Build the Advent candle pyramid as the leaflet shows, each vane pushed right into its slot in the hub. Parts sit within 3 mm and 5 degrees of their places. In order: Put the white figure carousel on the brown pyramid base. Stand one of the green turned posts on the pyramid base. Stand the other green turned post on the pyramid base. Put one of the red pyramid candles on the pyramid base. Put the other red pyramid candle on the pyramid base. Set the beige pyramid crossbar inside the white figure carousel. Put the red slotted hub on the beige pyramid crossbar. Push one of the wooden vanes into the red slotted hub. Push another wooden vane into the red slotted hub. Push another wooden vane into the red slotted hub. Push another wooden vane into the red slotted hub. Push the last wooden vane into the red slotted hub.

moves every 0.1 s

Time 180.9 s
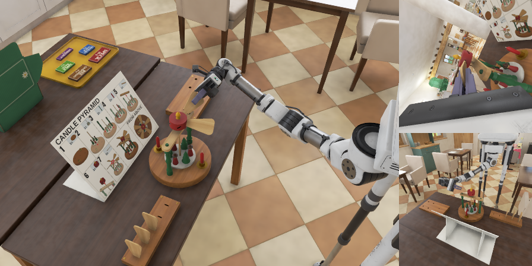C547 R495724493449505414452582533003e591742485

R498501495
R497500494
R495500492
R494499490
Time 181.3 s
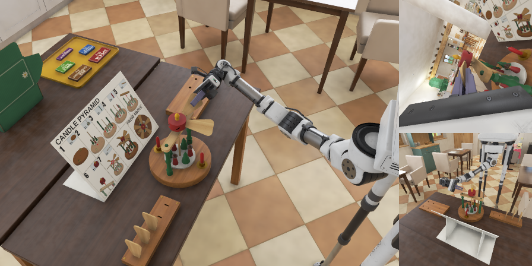C547 R494724491449504414452582533003e591743484

R493499489
R494499489
R494500491
R496500494
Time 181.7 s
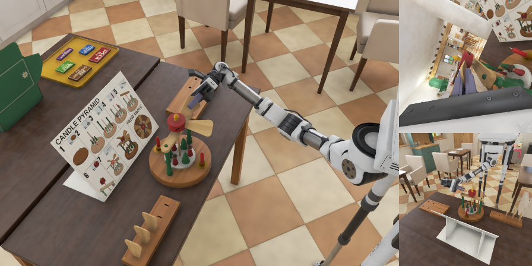C547 R492724487449505414452582533003e590745483

hold
hold
R502501500499502500500
R504501501498505501500
R508502500498510501500
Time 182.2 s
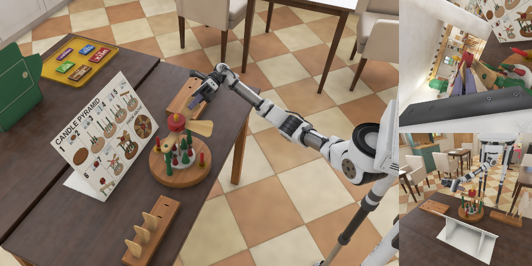C547 R492725487446503416453582533003e592748482

R510502499498514502500
R512502496498517502500
R512501494498519501500
R511500491499520501500
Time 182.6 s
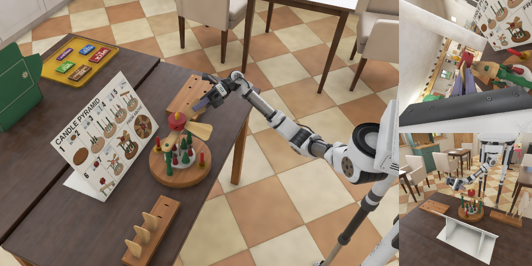C547 R497725486428501430461582541003e605762476

R510500490500520501500
R508500489500520500500
R508500488500520500500
R506499487500519500500
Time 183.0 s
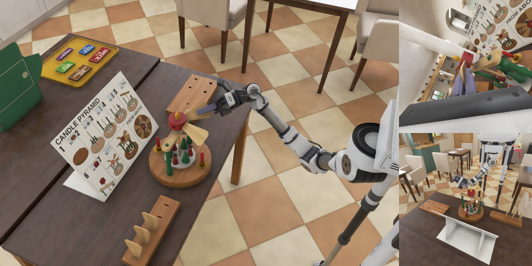C547 R500726482411501454474582551003e615775465

R505500487500519501500
R504500487500520501500
R504500486500520500500
R503499486500520500500
